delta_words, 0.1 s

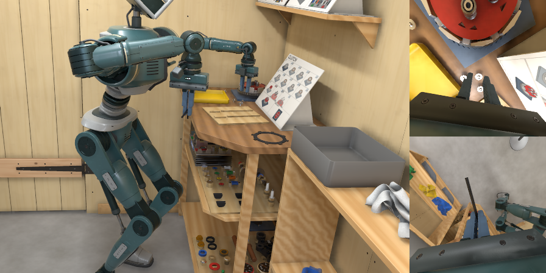R -27 362 1177, 0 100 0, -99 0 17, 4. L 241 477 2003, 0 100 0, 78 0 -63, 24. Base. Camera 1388, 3 35 94, 100 -7 0

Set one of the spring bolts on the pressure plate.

R right 0 close 3 L left 6 down 10 near 17 tipaway 0 B500500500
